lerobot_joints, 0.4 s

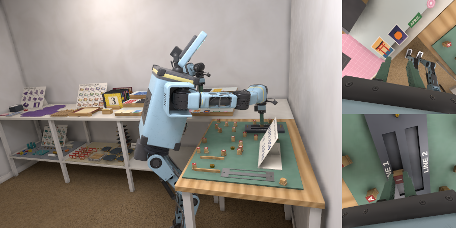R joints 103 7 -85 53 -102 94 73, 607 -92 56, -5 -12 -99, -45 -88 13, 19. L joints 116 83 -76 130 -78 103 -131, 340 376 212, 0 0 -100, 2 -100 0, 36. Torso joints 446. Base. Camera -193 -1473 633, 13 95 -29, 98 -17 -11
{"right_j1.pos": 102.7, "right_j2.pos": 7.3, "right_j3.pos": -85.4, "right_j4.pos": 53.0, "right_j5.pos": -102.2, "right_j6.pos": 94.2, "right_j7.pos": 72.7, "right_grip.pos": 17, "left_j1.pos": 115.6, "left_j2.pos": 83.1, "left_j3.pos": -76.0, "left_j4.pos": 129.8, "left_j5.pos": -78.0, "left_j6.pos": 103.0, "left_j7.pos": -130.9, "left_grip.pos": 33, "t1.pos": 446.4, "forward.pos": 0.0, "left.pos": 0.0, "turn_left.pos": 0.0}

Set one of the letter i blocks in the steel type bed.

{"right_j1.pos": 101.1, "right_j2.pos": 11.5, "right_j3.pos": -83.6, "right_j4.pos": 58.8, "right_j5.pos": -102.2, "right_j6.pos": 89.7, "right_j7.pos": 74.2, "right_grip.pos": 0, "left_j1.pos": 115.5, "left_j2.pos": 83.1, "left_j3.pos": -76.0, "left_j4.pos": 129.7, "left_j5.pos": -78.0, "left_j6.pos": 102.9, "left_j7.pos": -131.1, "left_grip.pos": 33, "t1.pos": 446.4, "forward.pos": 0.0, "left.pos": -0.1, "turn_left.pos": 0.0}
